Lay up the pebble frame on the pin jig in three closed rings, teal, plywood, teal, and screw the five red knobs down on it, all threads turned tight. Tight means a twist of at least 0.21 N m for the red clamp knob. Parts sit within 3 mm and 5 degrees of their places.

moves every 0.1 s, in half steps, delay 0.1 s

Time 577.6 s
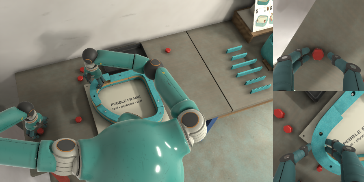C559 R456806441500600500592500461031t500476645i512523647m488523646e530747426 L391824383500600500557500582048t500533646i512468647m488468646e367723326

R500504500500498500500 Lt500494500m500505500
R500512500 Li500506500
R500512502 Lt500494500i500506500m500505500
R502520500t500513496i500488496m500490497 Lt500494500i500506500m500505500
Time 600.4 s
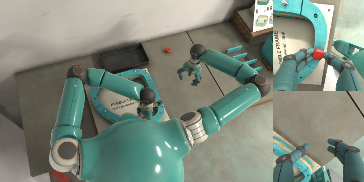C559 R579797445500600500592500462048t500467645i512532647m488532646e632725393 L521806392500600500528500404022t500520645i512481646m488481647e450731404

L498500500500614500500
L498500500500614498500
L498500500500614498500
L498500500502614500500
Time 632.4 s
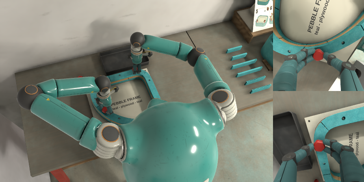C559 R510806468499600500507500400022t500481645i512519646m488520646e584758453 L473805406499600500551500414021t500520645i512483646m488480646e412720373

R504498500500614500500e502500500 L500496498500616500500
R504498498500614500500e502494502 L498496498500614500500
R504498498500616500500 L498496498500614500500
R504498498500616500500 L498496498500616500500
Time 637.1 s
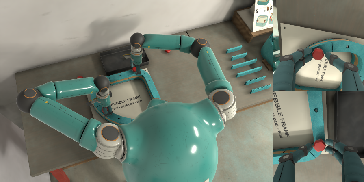C559 R510806467500600500460500592036t500473645i512526646m488526646e585744456 L472804406499600500446500584035t500527645i512474647m488475646e411723371

R502500502502384500500 L498500498500392500500
R500500502500392500500 L500500498498392500500
R500502500500434500500 L502502498498392500500e500504502
R500500500500478500500 L500500500500400500500
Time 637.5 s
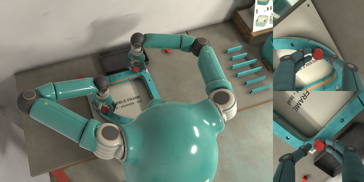C559 R511806467499600500406499534036t500473645i512526646m488526646e586743456 L472805405500600500401500517035t500527645i512474647m488475646e410725370

L500500500500438500500
hold
hold
hold
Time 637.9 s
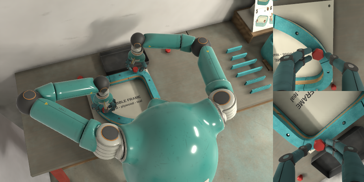C559 R511806467499600500405499531036t500473645i512526646m488526646e586742456 L472805405500600500402500480035t500527645i512474647m488475646e410725370

Rt500505500i500496500m500496500 Lt500495500i500505500m500504500
R498500500500502500500 L500498500500502500500
R498500500500506500500t500505500i500496500m500496500 L500498500500506500500t500495500i500505500m500504500
R500500500500512500500t500505500i500496500m500496500 L500500500502512500500t500495500i500505500m500504500
R500500500500528500500t500502500i500496500m500496500 L500500500502528500500t500495500i500505500m500504500
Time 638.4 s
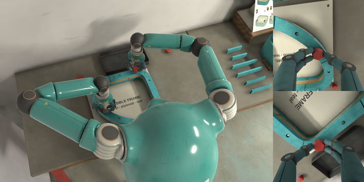C559 R510806467499600500406499534027t500478645i512522646m488522646e585742456 L472805405500600500401500483026t500522645i512479647m488478646e410725370

R500500498500550500500t500499500i500496500m500496500 L500500500500550500500t500499500i500501500m500500501
R500500498500578500500t500504498i500498499m500498499 L500502502500578500500t500492497i500506498m500505498e502492504
R500500498500600500500t500513495i500492497m500492497 L500502502500600500500t500484493i500512495m500512495
R500500500500610500500t500521492i500487495m500486495 L500500502500612500500t500479491i500517494m500516494
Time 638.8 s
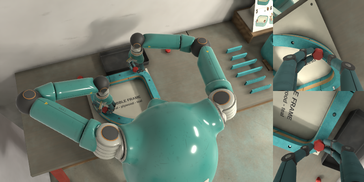C559 R510806467500600500431499573025t500479645i512521646m488521646e585743456 L472805405500600500404500529023t500520645i512480647m488479646e410724370

R498500500500612500500t500521491i500485494m500484494 L502500502500614500500i500516494
R498500502500614500500i500485495 L502500500500614502500t500480491i500516494m500516495e502492504
R498500502500614500500e500514496 L502500500502614500500
R500500502500612502500 L502500500500614500500m500515495
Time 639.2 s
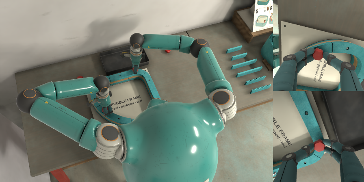C559 R510806467500600500510500600022t500481645i512520646m488520646e585744456 L472805406500600500460500592022t500520645i512481646m488480646e410724371

R500500502500612502500 L502498500500614500500
R500500502500614500500 L502500500500614500500e502494504
R500500502498614500500 L502500500502612500500
R502500502498612500500 L502498498502612500500
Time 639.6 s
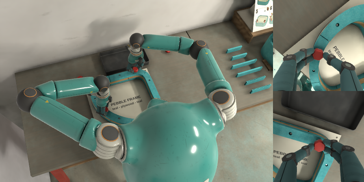C559 R509806467499600500575500566022t500481645i512520646m488520646e585747455 L472805406500600500534500594022t500520645i512481646m488481646e411723371

R502500502500612500500 L502500498502614500500e502494500
R502500502500612500500 L502500498500614502500
R502500502500612500500 L502500498500614502500
R504500502500614500500 L500500498500614500500e500494498
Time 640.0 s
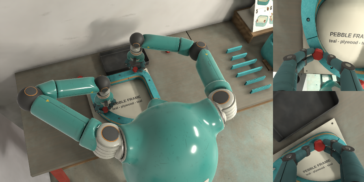C559 R509806467499600500597501476022t500481645i512520646m488520646e585749455 L473805406499600500597501525022t500520645i512481646m488480646e411722372

R504500502500614500500 L500498498500614498500
R504500500500612500500 L500500498500614500500
R504500500498612500500e500520498 L500500498500614500500e500494500
R504500500498612500500 L500498498500614500500
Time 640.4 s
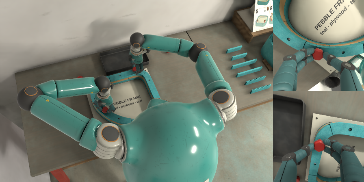C559 R510806468499600500545501411022t500481645i512520646m488520646e585751454 L473805405499600500582500442022t500520645i512481646m488480646e412721372

R504500500500612500500 L498498498500614500500
R504500498500614500500 L498500498502614500500e500494496
R504500498500614500500 L498500500500614500500
R502500498500612498500 L498500500500612500500
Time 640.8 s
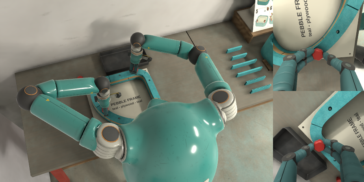C559 R510806468499600500462500408022t500481645i512520646m488521646e585755454 L472805405499600500509501400022t500519645i512481646m488480646e412720372

R502500498500612500500 L498500500500612500500e500494498
R502500498500612500500 L498500500500614500500
R502500498500604500500 L500498500500606500500
R502500498500566500500 L500498500500566500500
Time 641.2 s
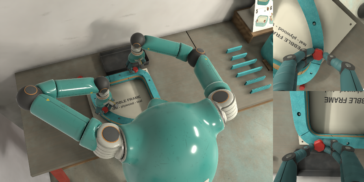C559 R510806467500600500406500467022t500481645i512520646m488521646e584758452 L472805405500600500431500428022t500519645i512481646m488480646e412719371

L500500500500524500500
hold
R500500500500500500500
hold
Rt500515494i500488496m500488496 Lt500485494i500512496m500512496
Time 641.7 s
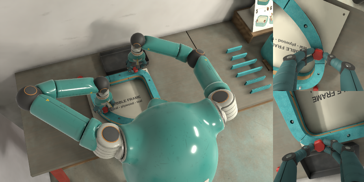C559 R510806467499600500401499487022t500481645i512520646m488521646e584760452 L472805405500600500418500443022t500519645i512481646m488480646e412719371

R502500500500496500500t500505498i500496499m500496499 L500498500500498500500t500495498i500504499m500504499
R502500500500494500500t500499500i500501500m500501500 L500498500500494500500t500501500i500499500m500499500
R500500500500486500500t500498500i500502500m500502500 L500500500500486500500t500502500i500498500m500498500
R500500502500470500500t500497500i500503500m500503500 L500500500500472500500t500503500i500497500m500497500e502496502
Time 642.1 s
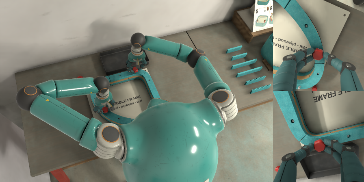C559 R511806467499600500401499483025t500480645i512522646m488522646e584760452 L472805405500600500420500440025t500521645i512480647m488479646e412719371

R500500502500436500500t500497500i500503500m500503500 L502500500500438500500t500504500i500496500m500496500
R500500502500404500500 L502500500500408500500i500496500
R498500502500388500500i500501500 L502500500498396500500m500498500e500502502
R498500500500384500500t500498500 L502500500498392500500t500502500
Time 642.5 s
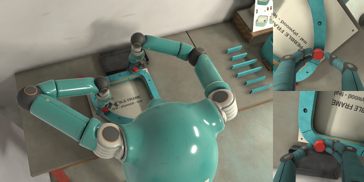C559 R511807468499600500425499433031t500477645i512525646m488525646e585757453 L472805405500600500461500408033t500525645i512476647m488475646e412720371

R498498500502384500500t500497500 L502500500500392500500i500499500
R498500500500384500500i500501500 L502500500500392500500e500502500
R498498500500386500500e498490502 L500500500500392500500m500499500
R498500500500386500500 L502500502500392500500
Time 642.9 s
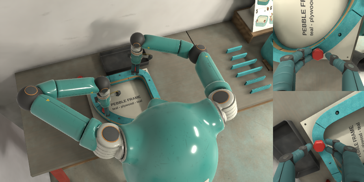C559 R510807468500600500494500400034t500474645i512525646m488526646e585753454 L473805405500600500532500405035t500527645i512474647m488475646e412720372

R498502500500384500500t500499500 L502500502500392500500
R496498500500384500500 L500498502500392500500e500500500
R498498498500384500500 L500500500500392500500
R498500498500386500500 L500500502500392500500
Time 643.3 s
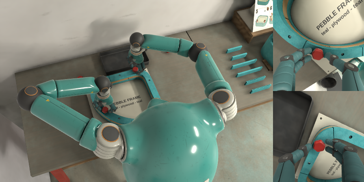C559 R510806468500600500580500440036t500473645i512526646m488526646e584751454 L473805405500600500595500469035t500527645i512474647m488474646e412721372

R500500500502386500500 L500500502500392500500e496502498
R500498498500384502500 L498500502500392500500
R500500496500384500500 L498500500500392500500
R500500498500384500500 L500500500500392500500e498502498
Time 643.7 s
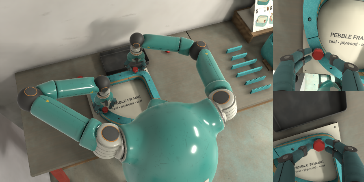C559 R510806467499600500597501523036t500473645i512526646m488526646e585748455 L472805406500600500588500548035t500527645i512474647m488474646e411722372

R500500500500384500500 L498500500500392500500
R500498500500386500500 L498500502500392500500
R502500498500386500500 L498502500500392500500e498502498
R502500498500384500500 L498500500500392500500
